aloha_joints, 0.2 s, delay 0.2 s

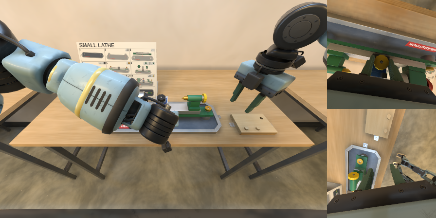R joints 153 51 -112 109 112 -88 117, 466 -260 188, 1 2 -100, -89 -45 -1, 47. L joints 138 11 -114 120 55 -80 118, 492 10 92, 70 0 -71, 0 100 0, 38. Torso joints 396. Base. Head 0 46. Camera 198 0 441, 69 0 -72, 0 -100 0
[2.416, 0.184, -1.987, 2.101, 0.958, -1.390, 2.060, 0.35, 2.662, 0.896, -1.954, 1.908, 1.959, -1.537, 2.035, 0.43, 0.396, 0.000, 0.000, 0.000, 0.001, 0.808]

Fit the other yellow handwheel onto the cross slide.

[2.410, 0.180, -1.990, 2.076, 0.951, -1.388, 2.053, 0.01, 2.661, 0.895, -1.954, 1.905, 1.959, -1.537, 2.033, 0.43, 0.396, 0.000, 0.000, 0.000, 0.000, 0.808]
